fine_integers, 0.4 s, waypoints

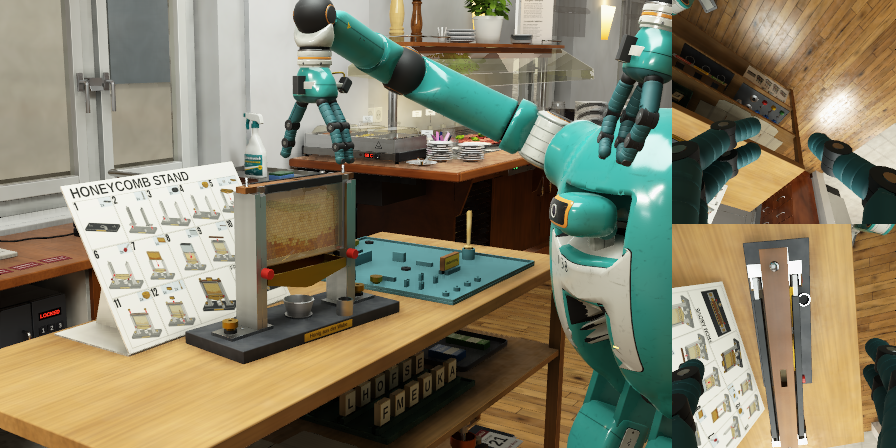R 537 -253 311, 1 2 -100, -35 94 1, 126, tips 0 -75 146, 12 73 147, -12 74 147. L 376 324 365, 26 -10 -96, 44 90 3, 38, tips 0 28 146, 12 -27 146, -12 -27 147. Base. Camera 1136 1139 480, -41 -89 -19, -91 42 0
53733,-25348,31123,-5607,30758,243,12610,0,-7530,14578,1151,7345,14685,-1152,7411,14656,37626,32392,36474,6538,27900,-512,3793,0,2832,14574,1152,-2677,14650,-1151,-2664,14667,0,0,0

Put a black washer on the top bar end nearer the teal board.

49561,-26702,30001,-4827,30893,222,10749,0,-6279,14574,1151,6165,14677,-1151,6147,14691,37627,32391,36474,6539,27901,-512,3798,0,2841,14571,1152,-2687,14644,-1151,-2655,14688,2,0,0
